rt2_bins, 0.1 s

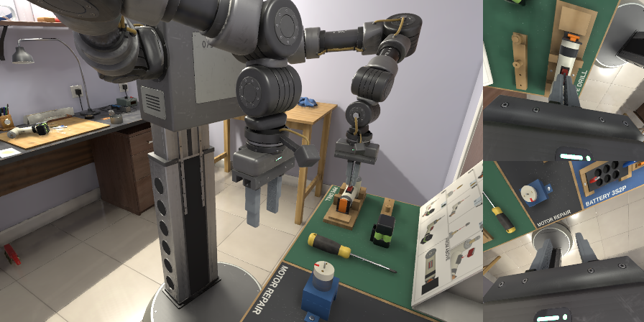R 461 -214 1009, 0 0 -100, 9 -100 0, 46. L 413 243 891, 0 0 -100, -97 -25 0, 4. Base. Camera 744 -547 1291, -65 65 -39, 70 71 1

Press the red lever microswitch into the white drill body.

0 128 128 128 128 128 128 148 128 128 128 128 128 128 239 128 128 128
